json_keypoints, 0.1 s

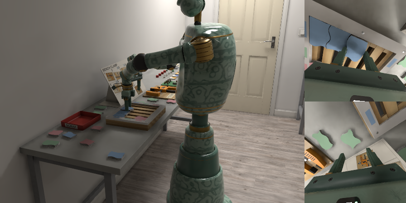R 420 -305 106, 0 -2 -100, 69 73 -1, 65. L 443 -74 63, 0 0 -100, -17 -99 0, 51. Base. Camera 235 1647 708, 3 -94 -33, -100 -3 -1
{"right": {"points": [419.8, -302.2, 226.3, 390.4, -335.7, 107.0, 449.0, -273.5, 105.7]}, "left": {"points": [443.7, -74.2, 182.6, 437.0, -109.2, 62.6, 449.3, -38.8, 62.6]}, "base": [0.0, 0.0, 0.000]}

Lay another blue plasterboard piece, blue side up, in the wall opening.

{"left": {"points": [443.9, -74.2, 182.4, 436.0, -116.2, 62.4, 450.7, -31.9, 62.4]}, "base": [0.0, 0.1, 0.000]}
